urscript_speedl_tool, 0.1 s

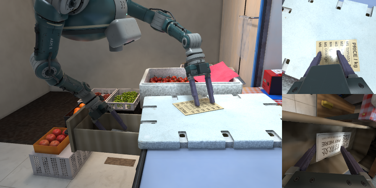R -130 476 853, 56 82 -13, 80 -58 -18, 80. L 217 318 765, 14 90 -41, -95 0 -32, 52. Camera 1237, -2 34 94, 100 5 0

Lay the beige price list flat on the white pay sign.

speedl(in_tool([-0.004, -0.036, -0.005, 0.23, -0.01, 0.00]), a=5) # right
rq_move(0) # right
speedl(in_tool([-0.079, 0.169, -0.028, -0.12, -0.32, 0.41]), a=5) # left
rq_move(90) # left
